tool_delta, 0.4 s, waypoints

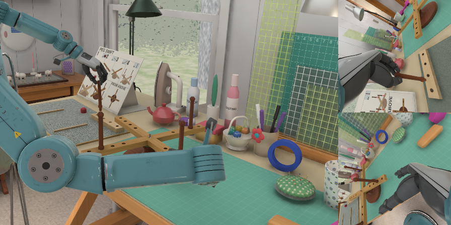R 70 402 790, -50 22 84, 72 64 26, 96, tips 15 -12 123, 21 106 124, 4 106 125. L -287 379 1489, 27 92 29, -93 17 34, 14, tips 15 -30 124, 24 -59 125, 6 -60 125. Base. Camera 573, 2 32 95, 100 -5 0

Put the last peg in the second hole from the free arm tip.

R500500500 L581370446501501508486t501496499i500503499m500502499 B500500500
